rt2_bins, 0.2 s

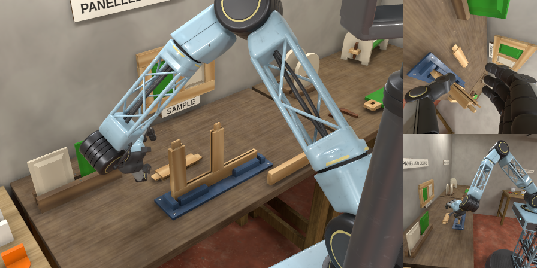R 728 185 1059, 58 -56 -59, 60 -19 77, 63, tips 0 -44 175, 30 42 178, 0 42 178, -30 42 178. Base. Camera -252 526 1814, 73 -40 -56, -49 -87 -1

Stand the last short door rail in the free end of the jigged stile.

0 147 119 116 122 163 146 148 128 128 128 128 128 128 128 128 128 128 128 128 128 128 128
